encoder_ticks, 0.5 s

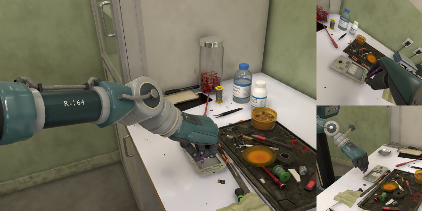R joints 103 68 -122 96 59 -33 55, 610 -342 56, 13 7 -99, 99 -8 13, 0, tips 15 41 124, 16 59 125, 7 45 63, -10 43 56, -22 42 51. Torso joints 583. Camera 398 -757 447, 26 83 -49, 94 -33 -8
3222,2825,659,3144,2718,1673,2672,0,15,41,124,16,59,125,7,45,63,-10,43,56,-22,42,51,583

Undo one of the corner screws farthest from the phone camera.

3121,2829,777,2995,3349,1698,1796,0,16,58,117,19,42,118,7,45,63,-10,43,56,-21,42,51,583
